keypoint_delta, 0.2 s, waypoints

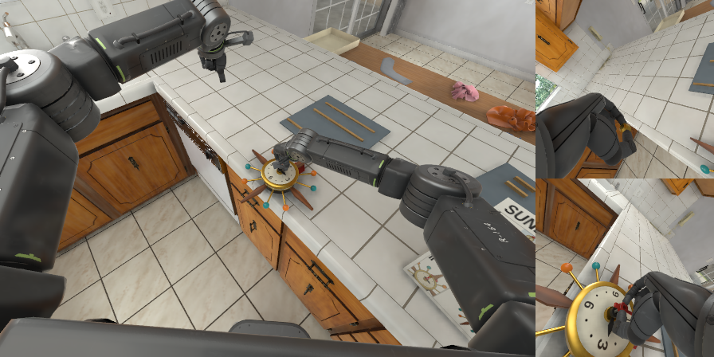R 44 585 488, 0 100 0, -41 0 91, 4, tips 15 26 90, 16 49 91, 5 37 55, -8 34 50, -17 32 45. L -125 332 584, 0 100 0, 25 0 -97, 2, tips 15 -28 90, 15 -49 92, 5 -37 54, -8 -33 49, -17 -32 46. Base. Head 4 53. Camera 673, 0 80 59, 100 0 0

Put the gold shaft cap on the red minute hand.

R500502500498500504502500496t501506497i501493497m500500500r500500500l500500500 L500500501498500503500501494t501494498i501506497m500500500r500500500l500499501 B500500500
